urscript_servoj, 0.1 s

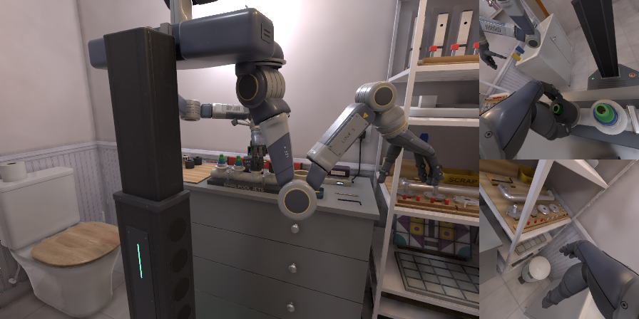R joints 103 29 -30 118 22 -105 1, 210 -566 187, 0 1 -100, 50 -87 -1, 96, tips 15 -12 123, 21 106 124, 4 106 125, -13 107 122, -28 104 102. L joints 8 76 -86 60 112 -88 -94, 436 -39 121, 0 0 -100, 80 59 0, 55, tips 15 -11 125, 24 -81 126, 6 -82 126, -10 -41 57, -22 -42 51. Torso joints 680. Base. Camera -524 -485 388, 85 47 -24, 48 -88 -1
servoj([1.7991, 0.5030, -0.5173, 2.0681, 0.3826, -1.8357, 0.0209]) # right
rq_move(0) # right
set_thumb([0.015, -0.012, 0.123]) # right
set_index([0.021, 0.106, 0.124]) # right
set_middle([0.004, 0.106, 0.125]) # right
set_ring([-0.013, 0.107, 0.122]) # right
set_little([-0.028, 0.104, 0.102]) # right
servoj([0.1322, 1.3186, -1.4988, 1.0443, 1.9618, -1.5284, -1.6327]) # left
rq_move(108) # left
set_thumb([0.015, -0.011, 0.125]) # left
set_index([0.024, -0.081, 0.126]) # left
set_middle([0.006, -0.082, 0.126]) # left
set_ring([-0.010, -0.041, 0.057]) # left
set_little([-0.022, -0.042, 0.051]) # left
set_torso([0.680])
set_base([0.000, 0.000, 0.0000])

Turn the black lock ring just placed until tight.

servoj([1.8016, 0.4981, -0.5178, 2.0693, 0.3813, -1.8326, 0.0177]) # right
servoj([0.2767, 1.2885, -1.5210, 1.2373, 1.9028, -1.3035, -1.2895]) # left
rq_move(98) # left
set_index([0.023, -0.083, 0.126]) # left
set_middle([0.006, -0.084, 0.126]) # left
set_ring([-0.010, -0.040, 0.062]) # left
set_little([-0.021, -0.040, 0.057]) # left
set_torso([0.681])
set_base([0.000, 0.000, 0.0001])
